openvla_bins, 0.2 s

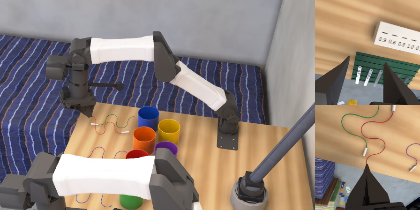R -221 31 1395, -15 79 60, 39 60 -70, 0. L -173 325 953, -1 78 62, -11 62 -78, 75. Camera 978, 5 -77 -64

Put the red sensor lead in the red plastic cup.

130 126 126 128 127 129 0 128 128 128 128 128 128 255
